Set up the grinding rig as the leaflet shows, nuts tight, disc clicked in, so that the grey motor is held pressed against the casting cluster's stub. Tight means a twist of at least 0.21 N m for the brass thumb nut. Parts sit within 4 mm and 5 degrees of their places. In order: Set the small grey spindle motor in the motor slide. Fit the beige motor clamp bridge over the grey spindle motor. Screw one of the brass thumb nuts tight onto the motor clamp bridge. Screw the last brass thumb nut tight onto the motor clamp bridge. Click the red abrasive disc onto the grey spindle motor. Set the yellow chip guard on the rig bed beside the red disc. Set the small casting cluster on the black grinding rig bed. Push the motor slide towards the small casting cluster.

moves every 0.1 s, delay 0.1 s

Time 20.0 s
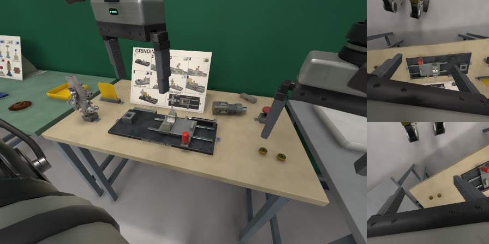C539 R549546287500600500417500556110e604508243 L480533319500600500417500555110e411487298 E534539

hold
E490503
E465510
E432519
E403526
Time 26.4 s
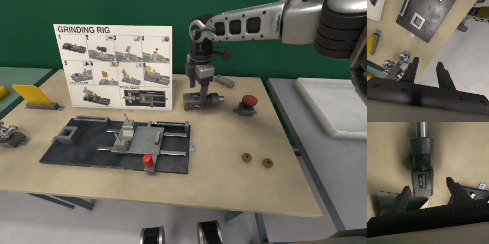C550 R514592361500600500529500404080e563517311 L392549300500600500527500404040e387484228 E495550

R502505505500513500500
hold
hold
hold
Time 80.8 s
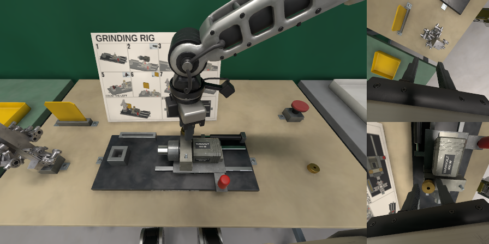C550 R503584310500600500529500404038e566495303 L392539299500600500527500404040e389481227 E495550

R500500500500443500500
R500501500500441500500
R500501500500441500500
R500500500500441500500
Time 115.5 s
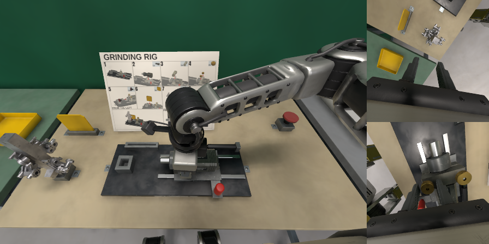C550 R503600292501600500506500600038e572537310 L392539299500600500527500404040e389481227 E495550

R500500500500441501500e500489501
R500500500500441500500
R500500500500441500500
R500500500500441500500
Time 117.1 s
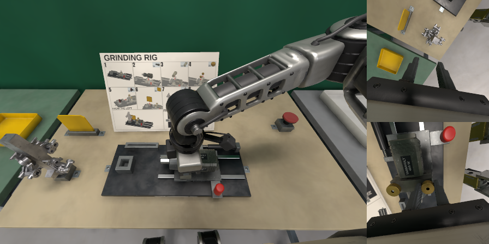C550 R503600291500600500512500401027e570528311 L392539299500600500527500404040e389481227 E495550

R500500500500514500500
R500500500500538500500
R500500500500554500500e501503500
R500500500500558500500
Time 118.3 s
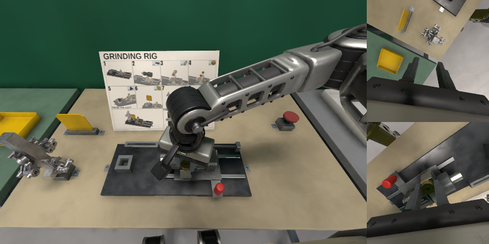C550 R503599291500600500410500544027e571532311 L392538299500600500527500404040e389481227 E495550

R500499500500560499500
R500499500500560500500
R500499500500559500500
R500499500500559500500
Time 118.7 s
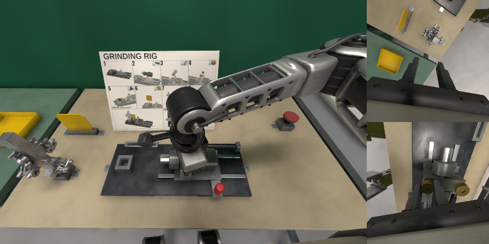C550 R503599291500600500468500595027e572535310 L392538299500600500527500404040e389481227 E495550

R500499500500559500500e500504499
R500499500500559500500
R500499500500559500500
R500499500500559500500
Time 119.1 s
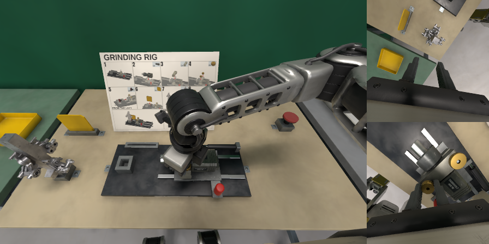C550 R503600291500600500563500578027e572539310 L392539299500600500527500404040e389481227 E495550

R500499500500559500500
R500499500500559500500e500505499
R500499500500559500500
R500499500500559500500
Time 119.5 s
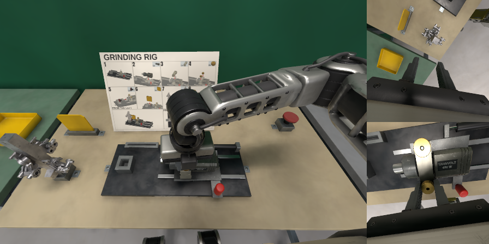C550 R503600291500600500599500511027e573542309 L392539299500600500527500404040e389481227 E495550

R500499500500560500500
R500499500500560500500
R500499501500546500500
R500499500500522500500
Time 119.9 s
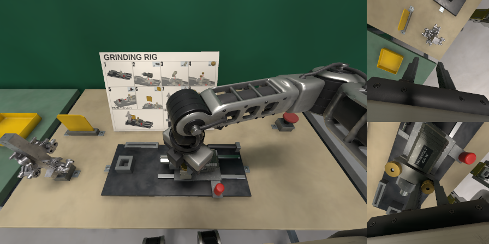C550 R503600291500600500564500423027e573547308 L392539299500600500527500404040e389481227 E495550

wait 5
R500498501
hold
hold
R500498500500500500511
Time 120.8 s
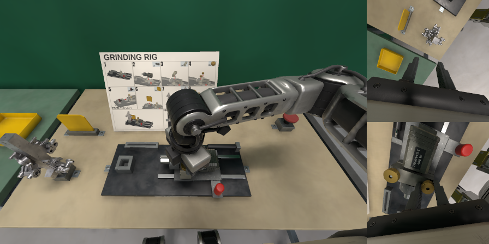C550 R503600291500600500555500416027e573548308 L392539299500600500527500404040e389481227 E495550

hold
hold
R500500500
R500500500499486500500e500495501
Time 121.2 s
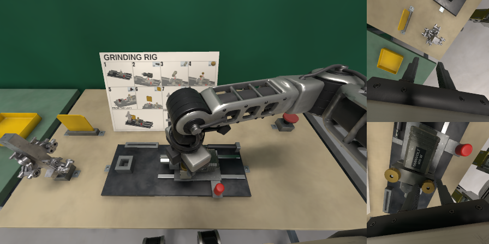C550 R503600291500600500555500416038e573548308 L392539299500600500527500404040e389481227 E495550

R500500500499463500500
R500500500500447500500
R500501500500442500500
R500500500500441500500
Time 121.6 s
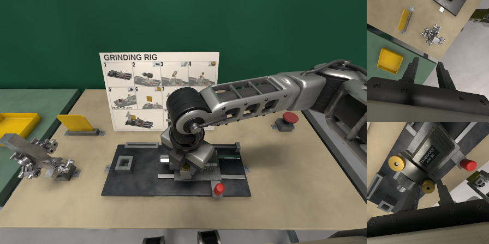C550 R503600292500600500587499451038e573545309 L392539299500600500527500404040e389481227 E495550

R500500500500441500500
R500500500500441501500e500488502
R500500500500441501500
R500499500500441500500
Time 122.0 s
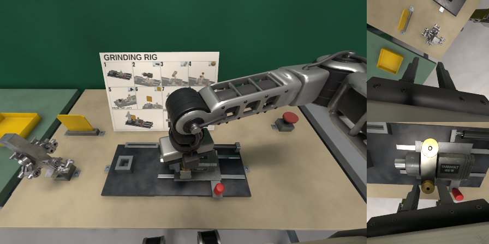C550 R503600292500600500593500538038e572541310 L392539299500600500527500404040e389481227 E495550

R500500499500440500500
R500500500500441500500
R500500500500441500500
R500500500500441500500
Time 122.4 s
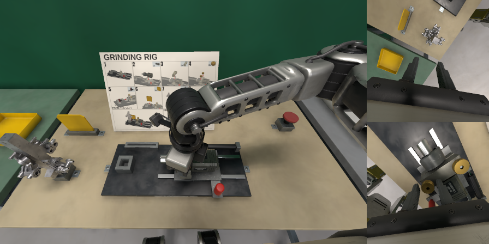C550 R503600291501600500539500592038e572538310 L392539299500600500527500404040e389481227 E495550

R500500500500441500500
R500500500500441500500
R500500500499441500500e499490501
R500500500499441500500
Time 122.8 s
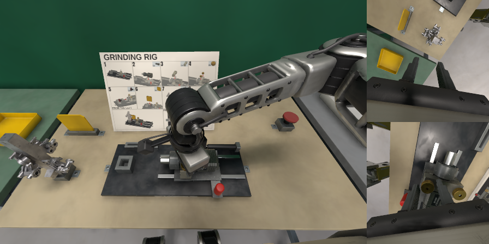C550 R503600292501600500443500582038e571535311 L392539299500600500527500404040e389481227 E495550

R500500500500441501500
R500500500500441500500
R500500501500441500500
R500500500500441500500
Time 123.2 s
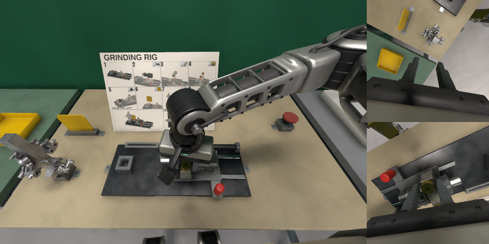C550 R503600291501600500400501507038e571532311 L392539299500600500527500404040e389481227 E495550

R500500500500441500500
R500499500500441500500
R500500500500441500500
R500500500500441500500
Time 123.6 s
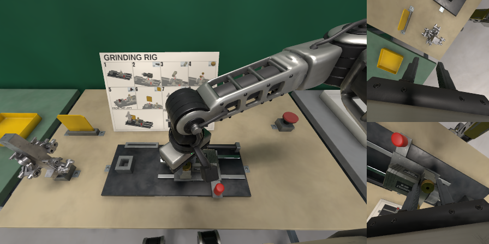C550 R503600292500600500425500434038e571530311 L392539299500600500527500404040e389481227 E495550

R500500500500441500500e497493500
R500500500500454500480
R500500500500478500500
R500499500500494500500
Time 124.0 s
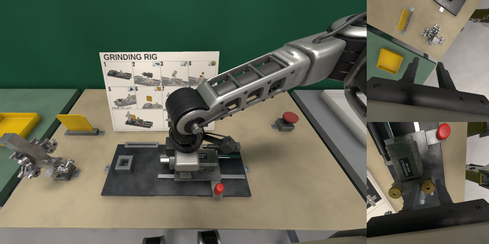C550 R503600292501600500502500400036e570527311 L392539299500600500527500404040e389481227 E495550

hold
R500499500500514500500
R500499500500538500500
R500499500500554500500
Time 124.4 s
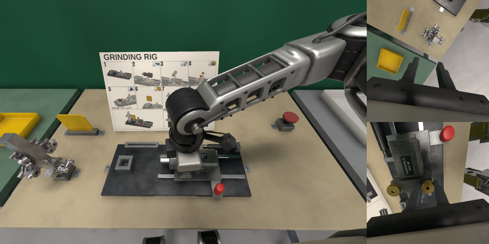C550 R503600291501600500505500400027e570528311 L392539299500600500527500404040e389481227 E495550

R500499500500558500500
R500499500500559500500
R500499500500559500500e500501500
R500499500500559500500
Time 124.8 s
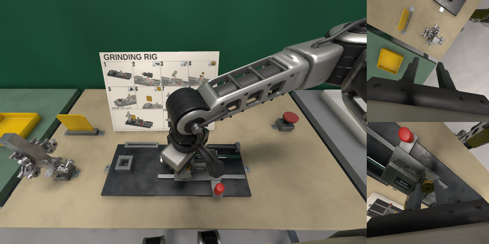C550 R503600291500600500428500430027e571530311 L392539299500600500527500404040e389481227 E495550

R500499500500559500500
R500499500500559500500
R500499500500559500500
R499499500500559500500
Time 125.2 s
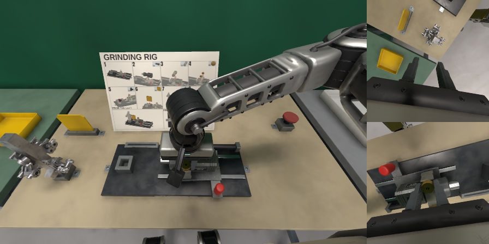C550 R503600291500600500401500512027e571532311 L392539299500600500527500404040e389481227 E495550

R499499500500560500500
R499499500500560500500e500502500
R499499500500559500500
R499499500500559500500
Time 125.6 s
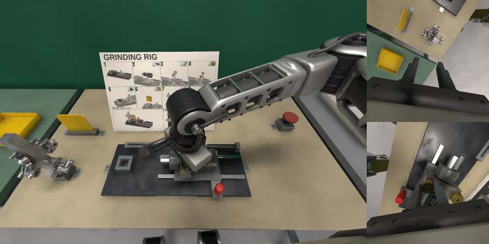C550 R503600291500600500448500585027e572535311 L392539299500600500527500404040e389481227 E495550

R499499500500559500500
R499499500500559500500
R499499500500559500500
R499499501500559500500
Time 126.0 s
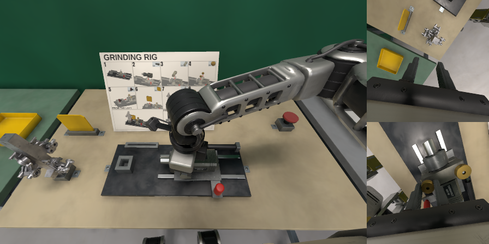C550 R503600291500600500523500597027e572538310 L392539299500600500527500404040e389481227 E495550

R499499501500559500500e500506499
R499499501500559500500
R499499501500559500500
R499499501500559500500
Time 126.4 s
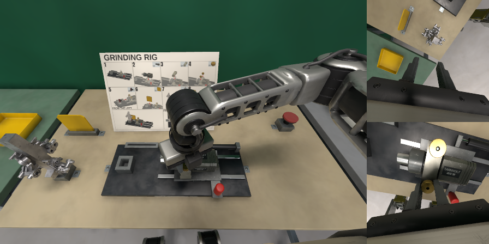C550 R503600291501600500595499533027e572542310 L392539299500600500527500404040e389481227 E495550

R500499501500560500500e501506499
R500499501500560500500
R500499501500559500500
R500499501500546500500
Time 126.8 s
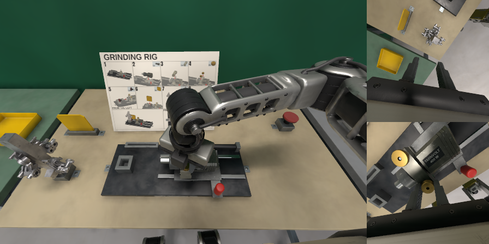C550 R503600291501600500590499456027e573545309 L392539299500600500527500404040e389481227 E495550

R500499501500522500500
hold
hold
R500499501500500500511
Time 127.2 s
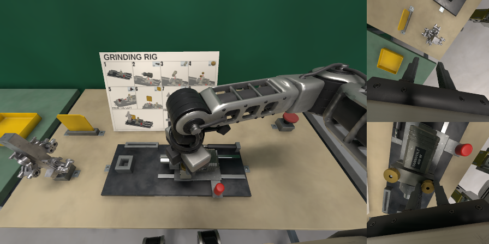C550 R503600291500600500555500416027e573547308 L392539299500600500527500404040e389481227 E495550

hold
hold
hold
R500500499500496500500
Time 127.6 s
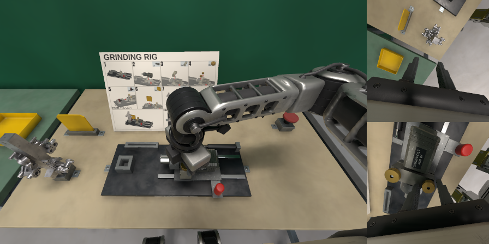C550 R503599292500600500555500416038e573547308 L392539299500600500527500404040e389481227 E495550

R500500499500476500500
R500500500500455500500
R500500500500446500500e500487503
R500500500500445500500
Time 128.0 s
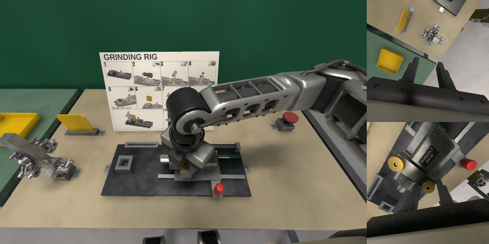C550 R503600292500600500586500449038e573546309 L392539299500600500527500404040e389481227 E495550

R500500500500445500500
R500500500500444500500
R500500500500444500500
R500499500500444500500
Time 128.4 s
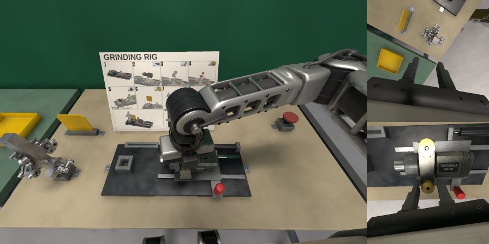C550 R503600292501600500598499520038e572541310 L392539299500600500527500404040e389481227 E495550

R500499500500445500500
R500500500499445500500
R500500500499444500500
R500500500500444501500
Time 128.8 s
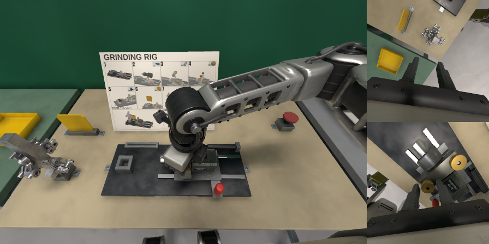C550 R503600292501600499541500591038e572538310 L392539299500600500527500404040e389481227 E495550

R500500500500444501500e500490501
R500500500500445500500
R499500500500445500500
R500500500500444500500
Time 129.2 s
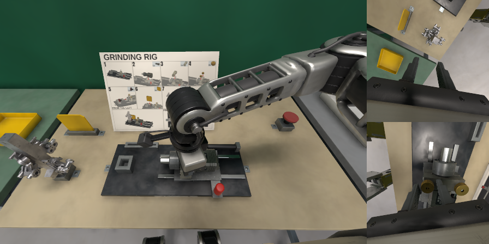C550 R503599292500600500469500595038e572535311 L392539299500600500527500404040e389481227 E495550

R500500500500444500500
R500500500500445500500
R500500500500445500500
R500500500500444500500
